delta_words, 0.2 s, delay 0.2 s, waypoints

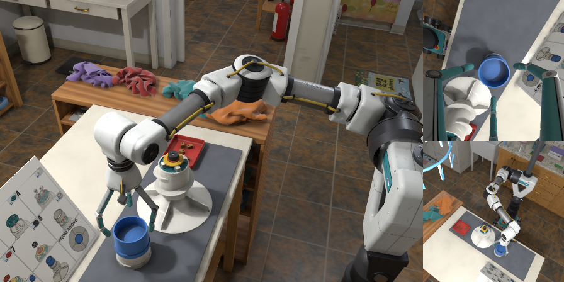R -183 828 675, 0 100 0, -93 0 36, 108, tips 0 -60 199, 52 30 199, -52 30 199. Base. Camera 979, 2 63 77, 100 -4 0

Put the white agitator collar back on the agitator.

R down 19 tipaway 0t500500500i500500500m500500500 B500501500
